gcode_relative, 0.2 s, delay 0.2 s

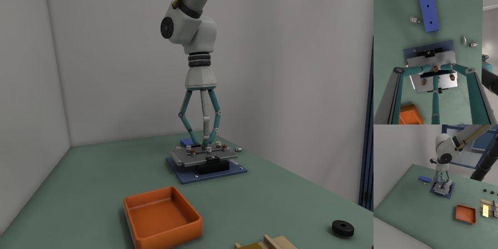R 472 -422 945, 0 0 -100, -71 70 0, 29, tips 0 -21 200, 19 11 199, -18 10 200. Base. Camera 723 139 1111, -34 -92 -19, -93 35 -6

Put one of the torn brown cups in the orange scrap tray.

G91 G1 X0.0 Y0.0 Z0.0 A0.0 B0.0 C0.0 S21.1
M100 (thumb) 0.0 0.9 0.9
M100 (index) -0.6 -0.9 1.0
M100 (middle) 1.7 -1.0 1.0
